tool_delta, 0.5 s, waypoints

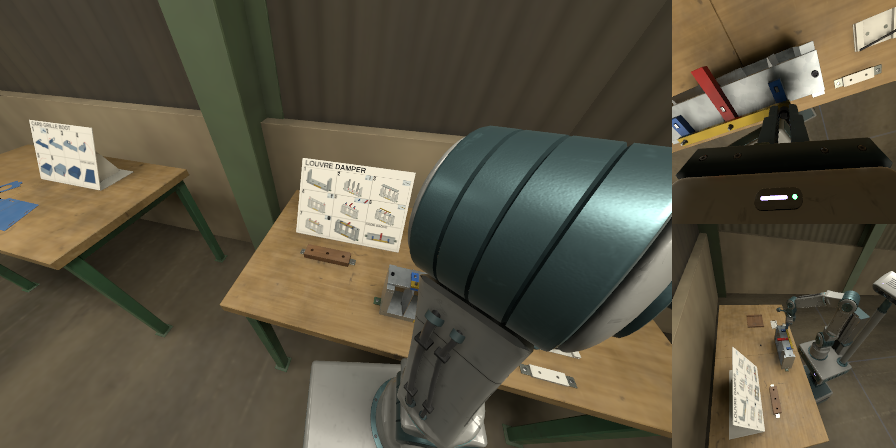R 372 473 255, 1 100 1, 86 -1 -50, 13. Base. Camera 679, 0 69 72, 100 0 0

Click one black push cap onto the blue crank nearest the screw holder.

R500500514500500500487 B500500500
